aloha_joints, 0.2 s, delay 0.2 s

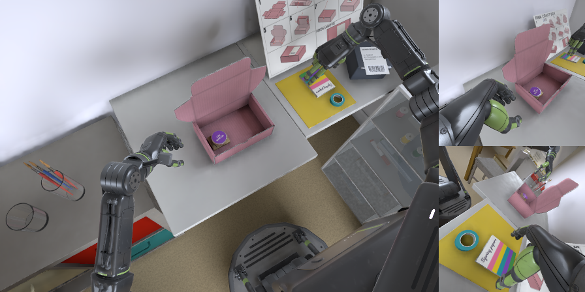R joints 64 47 -46 51 99 -93 -96, 551 -376 64, 13 0 -99, -4 100 0, 96, tips 15 -10 124, 24 103 125, 7 104 125, -10 40 66, -21 39 59. L joints 47 52 -34 105 82 -70 26, 494 180 141, -18 -46 -87, -94 35 1, 35, tips 15 -22 125, 21 -71 125, 4 -72 125, -13 -72 122, -28 -74 109. Torso joints 388. Base. Camera 176 209 903, 34 -17 -92, -49 -87 -2
[0.815, 0.899, -0.595, 1.825, 1.431, -1.224, 0.452, 0.36, 0.015, -0.022, 0.125, 0.021, -0.071, 0.125, 0.004, -0.072, 0.125, -0.013, -0.072, 0.122, -0.028, -0.074, 0.109, 1.115, 0.817, -0.810, 0.890, 1.724, -1.618, -1.673, 1.00, 0.015, -0.010, 0.124, 0.024, 0.103, 0.125, 0.007, 0.104, 0.125, -0.010, 0.040, 0.066, -0.021, 0.039, 0.059, 0.388, 0.000, 0.000, 0.000]

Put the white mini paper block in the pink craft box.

[0.816, 0.899, -0.595, 1.824, 1.431, -1.225, 0.451, 0.37, 0.015, -0.022, 0.124, 0.021, -0.071, 0.125, 0.004, -0.072, 0.125, -0.013, -0.073, 0.122, -0.027, -0.075, 0.109, 1.107, 0.812, -0.812, 0.886, 1.715, -1.607, -1.682, 1.00, 0.015, -0.010, 0.124, 0.024, 0.103, 0.125, 0.006, 0.104, 0.126, -0.010, 0.040, 0.066, -0.021, 0.039, 0.059, 0.388, 0.000, 0.000, 0.000]
